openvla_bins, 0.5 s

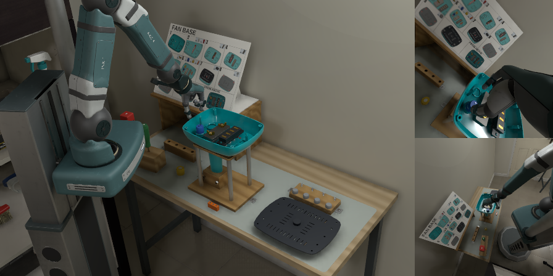R -42 -94 1761, 7 83 55, 66 -46 60, 30, tips 15 16 125, 15 78 125, 6 44 74. Base. Camera 1194, -7 -84 -54

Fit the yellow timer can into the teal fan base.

81 147 194 124 95 105 86 128 128 128 128 128 128 128 128 128 128 128 128
